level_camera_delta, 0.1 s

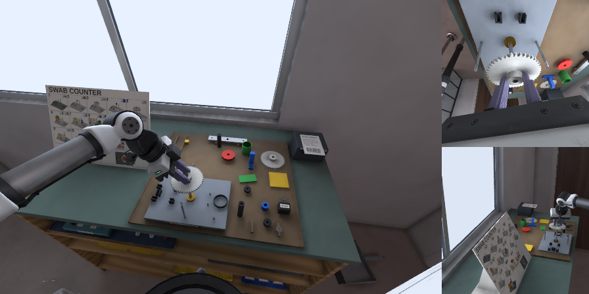R -104 449 352, 50 87 7, -13 -1 99, 28. Base. Head -20 43. Camera 595, 0 69 73, 100 0 0

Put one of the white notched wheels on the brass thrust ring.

R500512500500500500472 B500500500 E499500
